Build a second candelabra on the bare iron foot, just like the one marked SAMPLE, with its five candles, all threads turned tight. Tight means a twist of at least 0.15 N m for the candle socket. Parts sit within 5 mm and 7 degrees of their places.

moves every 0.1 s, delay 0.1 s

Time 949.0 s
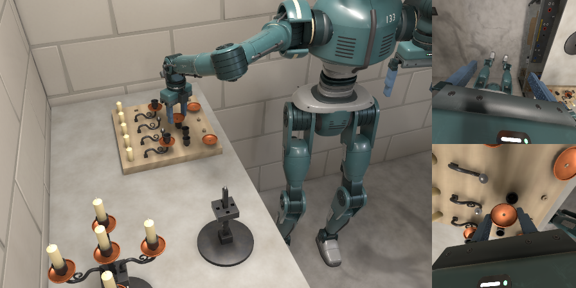C539 R459707539494600500561504579054e505623486 L618635462500600500401500489110e685593492

R493498493499487501500
R498499498
R500500500500500500500
hold
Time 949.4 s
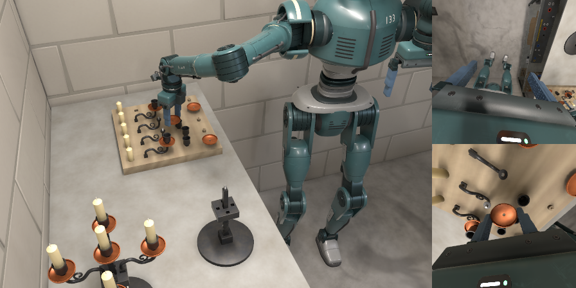C539 R456706537493600498546505588054e506624486 L618635462500600500401500489110e685593492

hold
hold
hold
R494501497
R489502493
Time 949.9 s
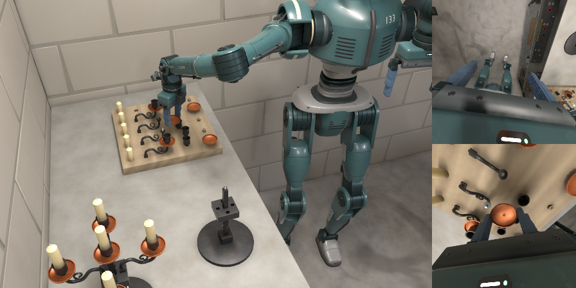C539 R456707536493600498547505588054e506624485 L618635462500600500401500489110e685593492

R486503490
R485503489
R487503491
R490503493501500501500
